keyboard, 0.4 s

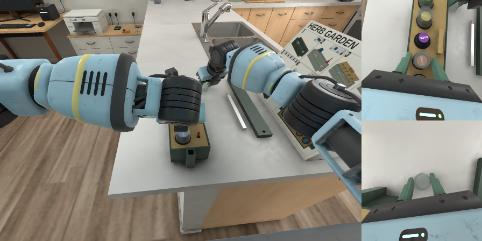R 107 406 599, -18 88 43, 93 1 37, 41. L 1 337 323, 1 80 60, 100 -1 0, 52. Base. Head -6 47. Camera 1344, 0 73 68, 100 0 0

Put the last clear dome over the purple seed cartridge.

R> d1 r35 w1 x10 L> a3 r25 s2 k1
